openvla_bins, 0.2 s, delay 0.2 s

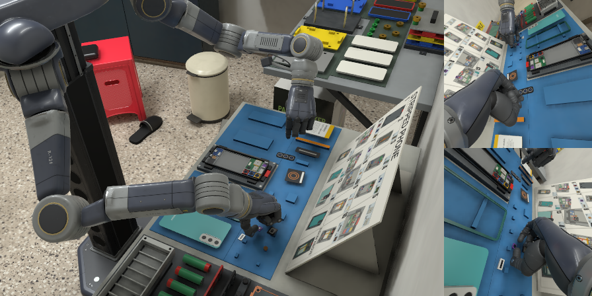R 92 188 1015, 22 80 56, 67 -54 50, 5, tips 18 32 106, 18 62 108, 6 43 74, -10 40 66, -21 39 59. L 186 -37 1192, -4 76 64, 13 -64 76, 0, tips 21 -44 80, 18 -48 125, 6 -43 74, -10 -40 66, -22 -39 60. Base. Camera 834, -5 -74 -67

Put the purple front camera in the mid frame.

129 130 129 128 128 128 14 128 128 128 128 128 128 128 128 128 128 128 128 128 128 128 128 128 128 128 128 128 0 128 128 128 128 128 128 128 128 128 128 128 128 128 128 128 128 128 128
